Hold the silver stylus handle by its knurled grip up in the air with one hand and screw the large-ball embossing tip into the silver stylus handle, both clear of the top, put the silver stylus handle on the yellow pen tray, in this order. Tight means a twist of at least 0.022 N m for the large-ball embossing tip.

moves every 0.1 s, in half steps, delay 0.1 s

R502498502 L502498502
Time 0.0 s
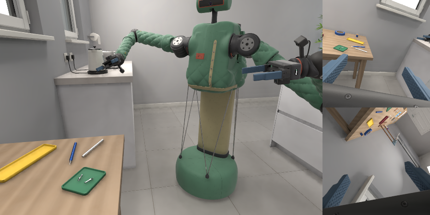C518 R410526540481512403588458478110e439473709 L571521403402514512512496599110e713571465

hold
R502498500
R500500498
R498504494500498500500
R497508490502496498500
R497510488
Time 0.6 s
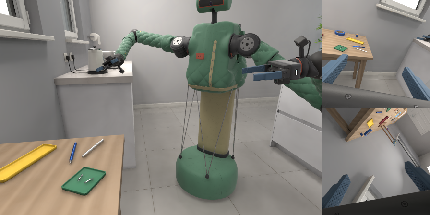C518 R410526539482512402588458478110e438474709 L571521403402514512512496599110e713571465

R495512484502496498500
R495516480502496498500
R495518476502496498500
R497522474502494498500
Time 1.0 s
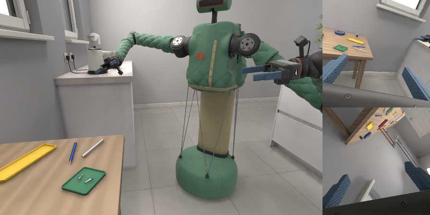C518 R409530535485514402588457480110e435479706 L571521403402514512512496599110e713571465

R494524470504494496500
R494526464504494496500
R496530460504494498500
R498532456506492498500
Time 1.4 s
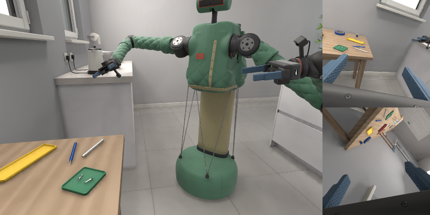C518 R408535528489516402587455483110e429487701 L571521403402514512512496599110e713571465

R495534454508492496500
R497534448508492496500
R499538444508492498500
R501540440508492498500e464564438 Le496500496
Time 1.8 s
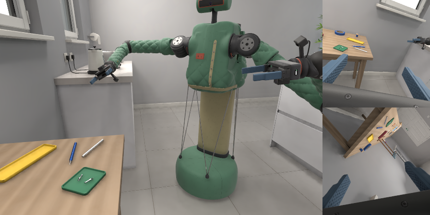C518 R407543518495521402587453486110e423499693 L571521403402514512512496599110e713571465

R501538438510492497500e466558434
R504540428510492499500e464560422
R508544421512492499500e465564414
R508542423512492499500e469556416
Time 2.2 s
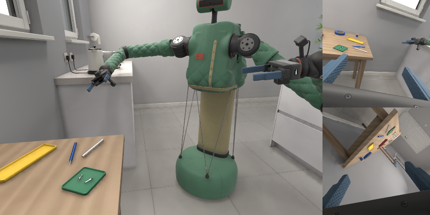C518 R407551504502527404587453488110e416511680 L571521403402514512512496599110e714571465

R510538423512492499500e471550411
R513538417514492501500e470546401
R515536415516494501500
R519534413516494503500
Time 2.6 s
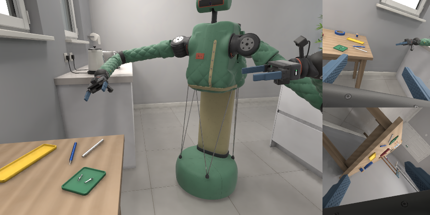C518 R408561488508536407588453489110e411520663 L571521403402514512512496599110e714571465

R521532415514494503500
R523530413514494505500e486536391
R523526411516496505500e488526387
R525522412516496507500e492522384
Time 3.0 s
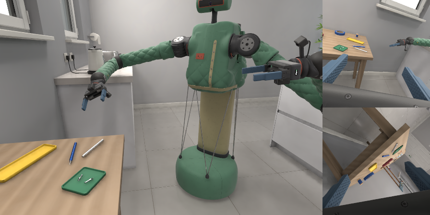C518 R412568469511546412589456489110e407529643 L571521403402514512512496599110e714571465

R525518414514498507500e496520386
R527516416514498507500e500516386 L502496502
R529510416515498509500e502508388
R530510420515500511500e506506388
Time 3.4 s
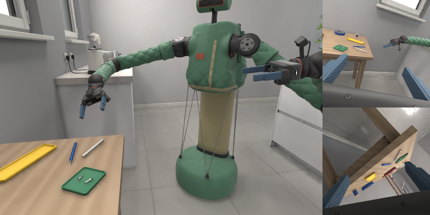C518 R417573450511556418592462486110e406532621 L571521403402514512512496599110e714571465

R528506422515500511500e510504389
R528502424515502511500e514502393
R528496426513502511500e516496395
R528494432511502511500e518494401
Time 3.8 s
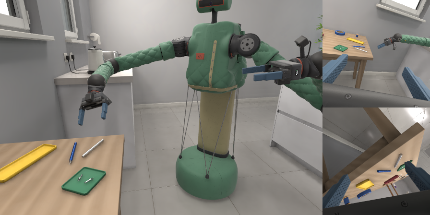C518 R423575433507565425594471483110e407532600 L571521402402514512512496599110e714571465

R526490436511502511500e521492405
R527490440511504511500e523492411
R527486442509504514500e523488415
R525486449509504514500
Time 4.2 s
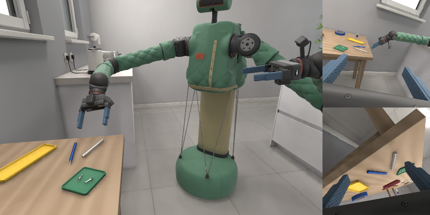C518 R429574418500571430596480479110e410529582 L571521403402513512512496599110e714571465

R523484453507504512500
R522484457507504510500
R520484461505504510500
R518482465505504510500
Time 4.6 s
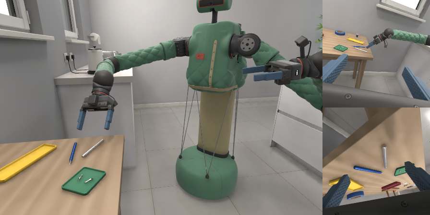C518 R434572408492575434597489476110e414526568 L571521403402513512512496599110e714571465

R518484471504502508500
R515484475504502508500
R511486481502502508500
R509488483502502506500
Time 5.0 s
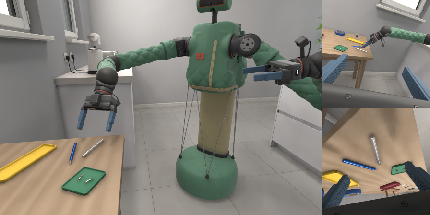C518 R437569400486577437596496474110e418524559 L571521403402513512512496599110e714571465

R507488488500502504500
R506490492500502502500
R504494498
hold
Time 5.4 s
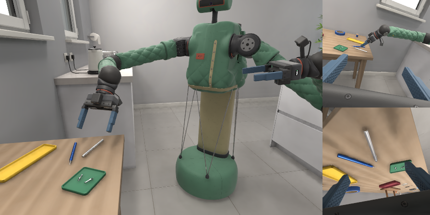C518 R439568397483577438596500473110e420522555 L571521403402513512512496599110e714570465

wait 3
R500494504
R500494506
hold
R500496504
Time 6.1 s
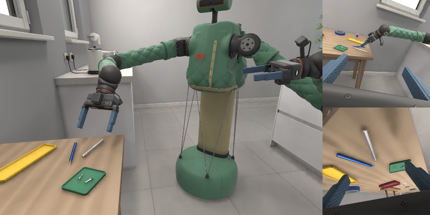C518 R439567397483577438596500472110e420522555 L571521403402513512512496599110e714570465

hold
R500496502500500500460
R498508494500500502460
R493524484500500502460
R491538476500500500460e524518465
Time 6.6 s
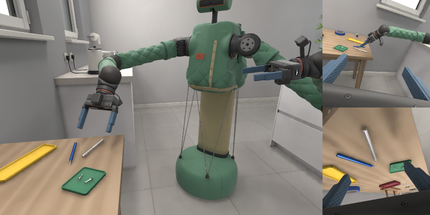C518 R439569396482577438596500473096e420522554 L571521403402513512512496599110e714571465

R489542475500502500460e526520464
R491538476498502500460e526522464
R493532480498500500476
R491524484
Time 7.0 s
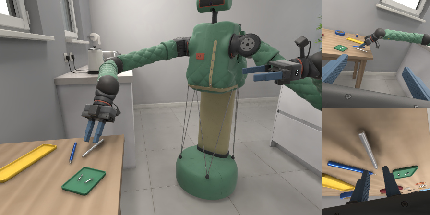C518 R437578391482577438596500472022e424525550 L571521402402513512512496599110e714571465

R493518486
R495516488
R495514488
R498510492
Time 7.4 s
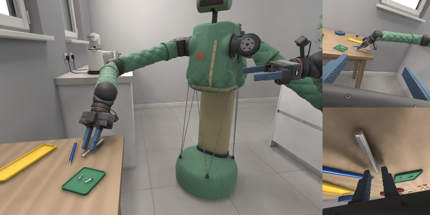C518 R436582387482576438596500472022e426528547 L571521403402513512512496599110e714570465

R498506496
hold
hold
R500498502500500500493
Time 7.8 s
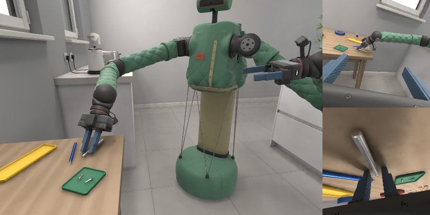C518 R435584386482576438596500472022e427529546 L571521403402513512512496599110e714570465

hold
hold
hold
R500498502500500500485
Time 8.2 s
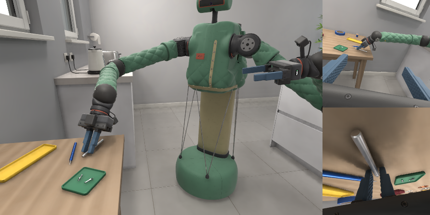C518 R435584386482577438596500472015e428529545 L571521403402513512512496599110e714570465

hold
hold
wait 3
R498482504 L478504495504496494493
R498466504500498502500 L451512487507490486483
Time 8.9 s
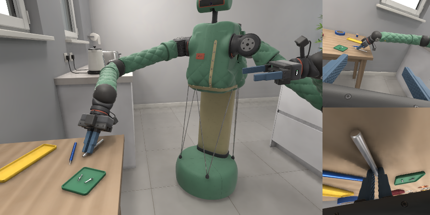C518 R435584386482577438596500472009e428529545 L571521403402513512512496599110e714570465

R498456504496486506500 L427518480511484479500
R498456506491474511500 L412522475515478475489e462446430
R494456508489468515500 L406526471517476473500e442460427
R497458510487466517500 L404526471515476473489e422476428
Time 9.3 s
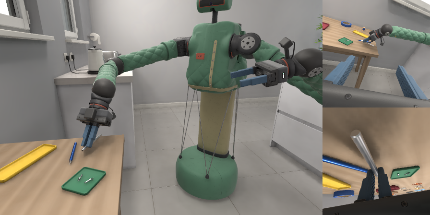C518 R435577386484574435598504481009e425526548 L557525398403525504501487599082e711560454

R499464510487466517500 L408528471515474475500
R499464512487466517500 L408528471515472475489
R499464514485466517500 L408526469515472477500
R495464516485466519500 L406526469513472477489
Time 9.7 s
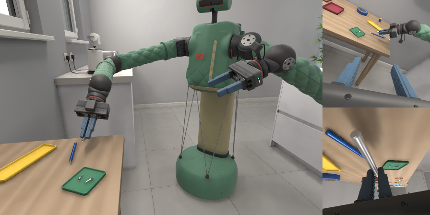C518 R435570388493567426599515504009e421523554 L538532392410543491480477595060e695556441

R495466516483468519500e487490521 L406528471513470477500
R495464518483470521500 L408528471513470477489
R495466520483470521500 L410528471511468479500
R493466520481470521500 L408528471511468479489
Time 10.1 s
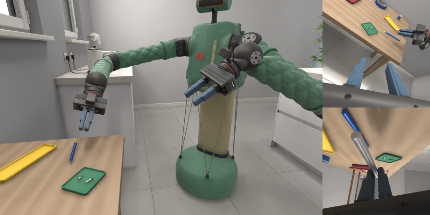C518 R434563391502557418592531524009e416520562 L519538385421558480458473587038e672558432

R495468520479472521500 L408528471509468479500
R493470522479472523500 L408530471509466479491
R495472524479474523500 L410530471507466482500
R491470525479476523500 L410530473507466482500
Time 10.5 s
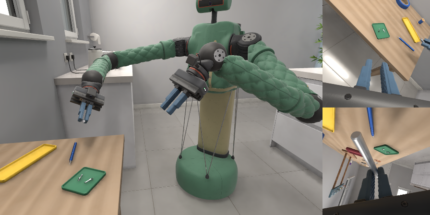C518 R432557394511547412579549536009e413519569 L500545378436570468436475573018e647557427

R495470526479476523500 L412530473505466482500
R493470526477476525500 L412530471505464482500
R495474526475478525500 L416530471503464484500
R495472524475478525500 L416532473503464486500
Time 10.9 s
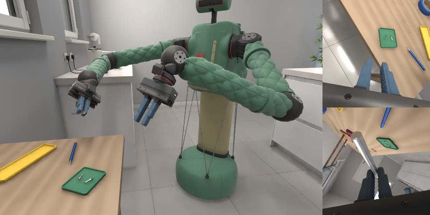C518 R430552399520536409562567540009e410521576 L482552372454579459418481554018e620554426

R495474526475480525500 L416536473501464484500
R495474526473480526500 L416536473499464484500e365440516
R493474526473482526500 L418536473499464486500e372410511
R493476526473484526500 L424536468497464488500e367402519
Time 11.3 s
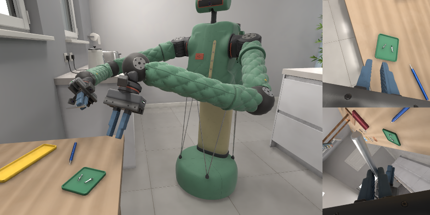C518 R428547404528524407543584534009e412536583 L463561366475584451405490531018e594546428

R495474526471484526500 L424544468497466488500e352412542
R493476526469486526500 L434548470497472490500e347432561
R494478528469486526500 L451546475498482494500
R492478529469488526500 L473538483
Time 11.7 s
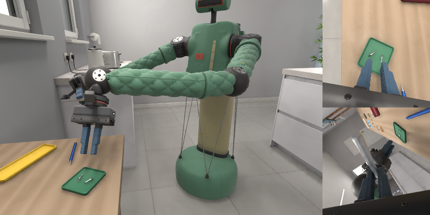C518 R426543410535511407523595520009e417552586 L447570359495584447400499508018e569529434

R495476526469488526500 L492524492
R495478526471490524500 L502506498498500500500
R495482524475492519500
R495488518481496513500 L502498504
